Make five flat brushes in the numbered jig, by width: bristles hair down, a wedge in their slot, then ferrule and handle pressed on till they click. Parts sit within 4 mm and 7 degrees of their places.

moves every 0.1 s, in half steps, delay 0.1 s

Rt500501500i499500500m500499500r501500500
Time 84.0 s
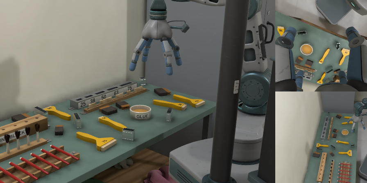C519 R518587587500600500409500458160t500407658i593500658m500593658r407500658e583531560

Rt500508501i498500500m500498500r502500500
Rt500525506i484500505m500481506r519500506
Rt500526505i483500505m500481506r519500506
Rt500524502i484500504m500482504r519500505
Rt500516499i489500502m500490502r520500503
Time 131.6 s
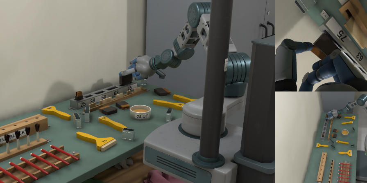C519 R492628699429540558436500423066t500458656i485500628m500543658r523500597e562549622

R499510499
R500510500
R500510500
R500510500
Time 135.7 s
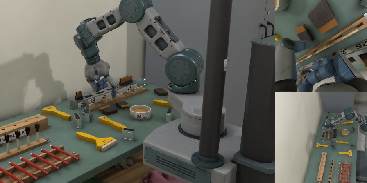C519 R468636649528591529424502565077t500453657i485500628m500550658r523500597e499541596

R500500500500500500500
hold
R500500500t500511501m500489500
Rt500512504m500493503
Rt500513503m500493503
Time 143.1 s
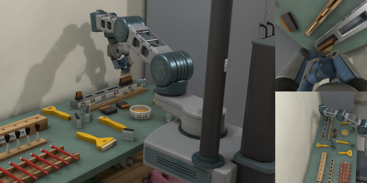C519 R489624700530591529425504566000t500489658i485500628m500508657r523500597e493563621

R496506501503494494500e489512500
R500508503501496496500
R500510503e506488500
R500510500e508474500
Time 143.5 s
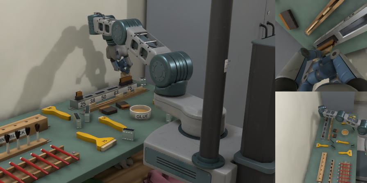C519 R488626701532589531422506563000t500489658i485500628m500508657r523500597e492566621

R501508499e508478500
R499512499
R500500500500500500500t500502499m500500499
R500496503t500503498
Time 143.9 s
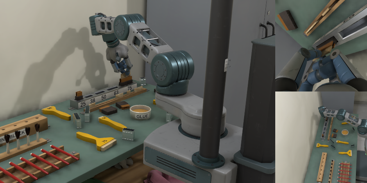C519 R488628700532589531423506563000t500489658i485500628m500507656r523500597e494561620

Rt500505497
R500500500t500506496m500497497
Rm500494497
Rt500506497m500492496
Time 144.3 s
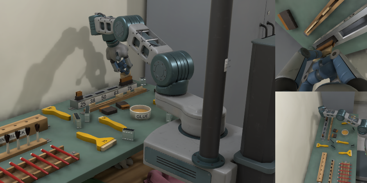C519 R488627701532589531423506563001t500491657i485500628m500510657r523500597e493562621

hold
R500490500e493520504
R501480499499498501500e493516501
R500482497e500500497
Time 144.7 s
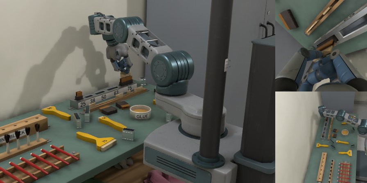C519 R488626701532590531422506563000t500491657i485500628m500510657r523500597e493564621

R503490497500500500500e501492499
hold
R500502500
hold
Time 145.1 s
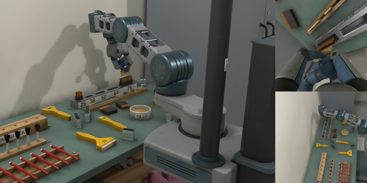C519 R489624700531590531422506562000t500491657i485500628m500510657r523500597e492563621

hold
R500500503501500501500e506488500
R503502506503502506500e525458497
R504506501504504510500e547436493
R506508497504506513500
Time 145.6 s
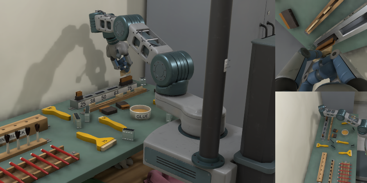C519 R488624701531590532422504563000t500491657i485500628m500510657r523500597e495560620

R504510496503504514500
R500512497501502510500
R501510499
R500510500
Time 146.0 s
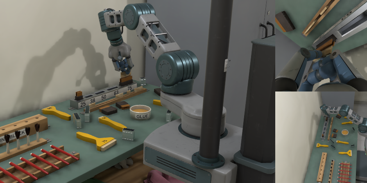C519 R489627700524591533425496566000t500491657i485500628m500510657r523500597e503550619

R500510500
R500510500
R500510500
R500510500
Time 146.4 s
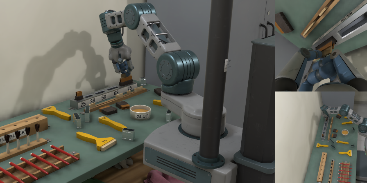C519 R489629700524591533424496565000t500491657i485500628m500510657r523500597e503550619

R500510500
hold
hold
hold
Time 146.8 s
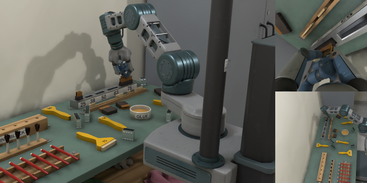C519 R489631700524591533424496565000t500491657i485500628m500510657r523500597e503551620

Rt500488500m500508500
Rt500489498
Rt500489498
Rt500494501m500507501
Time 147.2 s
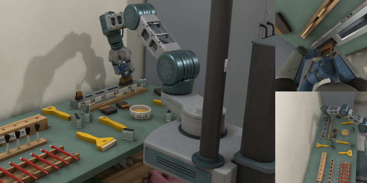C519 R489631700524591533424496565012t500483656i485500628m500514656r523500597e503551620

Rt500500502m500503501
Rt500503502m500500501
hold
hold
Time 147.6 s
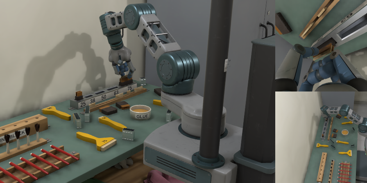C519 R489631700524591533424496565021t500480657i485500628m500519657r523500597e503551620

Rt500501500
hold
hold
hold
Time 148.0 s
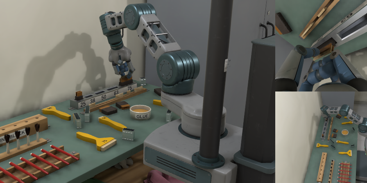C519 R489631700524591533424496565017t500482657i485500628m500518658r523500597e503551620

hold
hold
R500476497499500501500
R501458487493500504500
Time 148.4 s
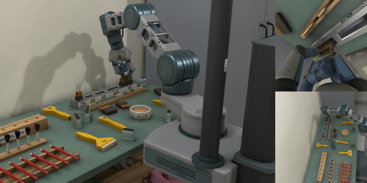C519 R489631700524591533424496565017t500482657i485500628m500518658r523500597e503551620

R509466455480500514500
R517492424466500525500
R523522410460500528500
R522546414462498527500
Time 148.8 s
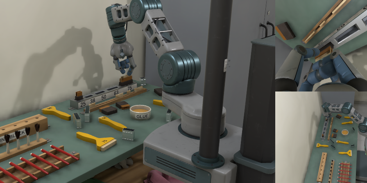C519 R490625691515597521425497566017t500482657i485500628m500518658r523500597e511543617

R512552438472498520500
R509542466484500513500
R503526486493500507500
hold
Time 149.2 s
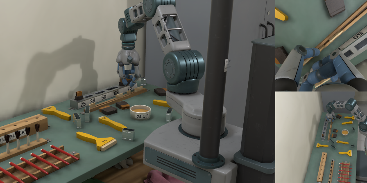C519 R493635678501600502424499565017t500482657i485500628m500518658r523500597e521539618

hold
R500500500
R500502500
R501514499
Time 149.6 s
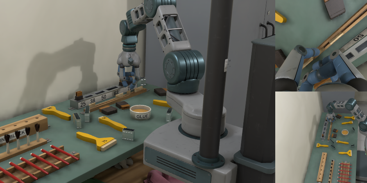C519 R493636677500600501424499565017t500482657i485500628m500518658r523500597e521539618

R501526499
R501530499
R500528500
R500516500
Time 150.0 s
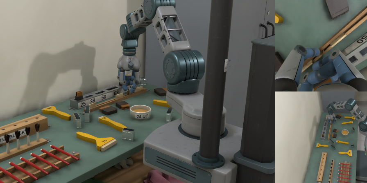C519 R493641677500600501424499565017t500482657i485500628m500518658r523500597e521541620

hold
hold
Rt500509500m500492499
hold
Rt500507500m500491499
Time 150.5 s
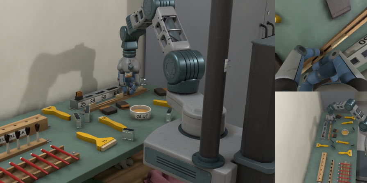C519 R493643677500600501424499565014t500484658i485500628m500517658r523500597e520541620

hold
Rm500494499
Rt500502499m500492497
Rt500503498m500490495
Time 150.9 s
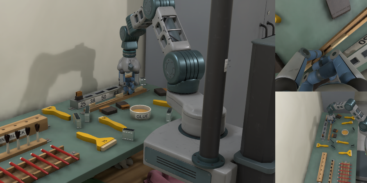C519 R493643677500600501424499565002t500489658i485500628m500510658r523500597e520541620

Rt500505498m500489494
Rt500506497m500489493
Rt500508496m500490494
hold
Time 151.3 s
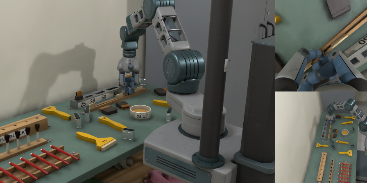C519 R493643677500600501424499565000t500489658i485500628m500508657r523500597e520541620

hold
R499478499
R494452497
R472434483
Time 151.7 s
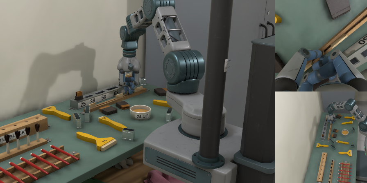C519 R493641677500600501424499565000t500490658i485500628m500508657r523500597e521541620

R446428466499502499500
R421436452
R406450444
R398464440499500499500
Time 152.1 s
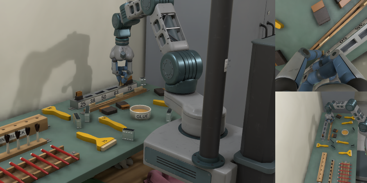C519 R483627671500600501425499566000t500490658i485500628m500508657r523500597e517536612

R396474437497500497500
R393482434
R394492436497502500500
R401502440497502500500
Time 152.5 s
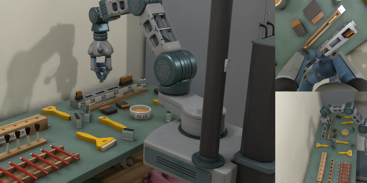C519 R461620657501600500425501566000t500490658i485500628m500508657r523500597e505536605

R413512449
R438522463499500499500
R465526479
R486518491
